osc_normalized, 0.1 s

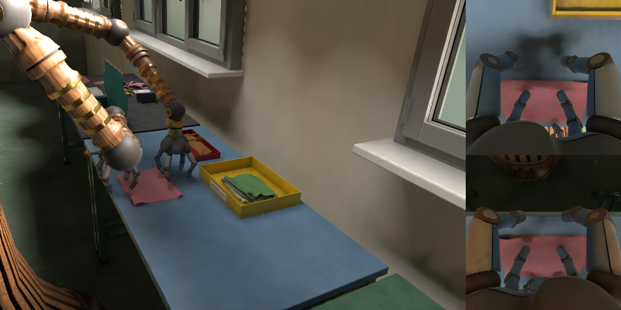R 402 123 40, 0 0 -100, 71 71 0, 99, tips 0 -59 179, 60 0 179, 0 59 179, -60 0 179. L 650 124 42, 0 0 -100, 71 -70 0, 100, tips 0 60 179, 60 0 179, 0 -60 179, -59 0 179. Base. Camera 93 -1316 808, 46 79 -40, 87 -48 6

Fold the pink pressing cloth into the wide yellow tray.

[-0.002, 0.005, -0.008, 0.000, 0.000, 0.000, -0.02, 0.000, 0.000, 0.000, 0.000, 0.000, 0.000, 0.000, 0.000, 0.000, 0.000, 0.000, 0.000, -0.003, 0.002, -0.004, 0.000, 0.000, 0.000, -0.02, 0.000, 0.000, 0.000, 0.000, 0.000, 0.000, 0.000, 0.000, 0.000, 0.000, 0.000, 0.000, 0.000, 0.000, 0.000]
